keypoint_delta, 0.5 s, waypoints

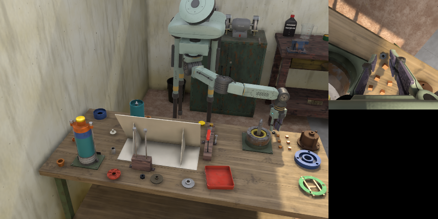R 711 1100 1524, 0 100 0, 96 0 29, 33. Base. Camera 1142, 0 53 85, 100 0 0

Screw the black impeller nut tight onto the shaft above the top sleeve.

R500523501500499499500500498 B500500500
